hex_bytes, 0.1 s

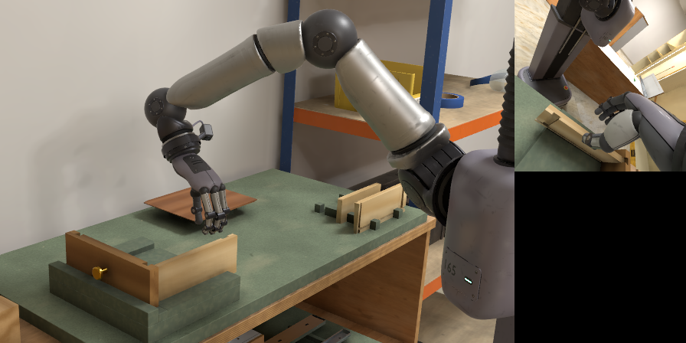R -63 443 1143, 3 100 1, 66 -1 -75, 35, tips 12 15 105, 17 63 105, 3 62 105, -11 63 102. Base. Camera 612, 1 30 96, 100 -4 0

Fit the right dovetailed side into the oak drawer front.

92A7908117F97F89A68BA800800800800800800800800800800800800800800800
